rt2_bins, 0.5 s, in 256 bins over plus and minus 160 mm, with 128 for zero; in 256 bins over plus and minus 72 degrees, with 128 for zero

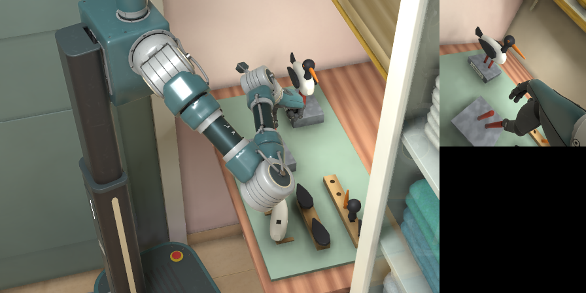R 408 -128 972, 0 1 -100, 100 9 0, 44, tips 15 17 125, 24 76 125, 6 76 125, -10 40 66, -22 39 59. Base. Camera -392 -1345 2290, 31 64 -70, 88 -47 -3

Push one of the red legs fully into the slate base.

0 129 128 116 128 128 128 138 129 129 128 128 128 128 128 128 128 128 128 128 128 128 128 128 128 128
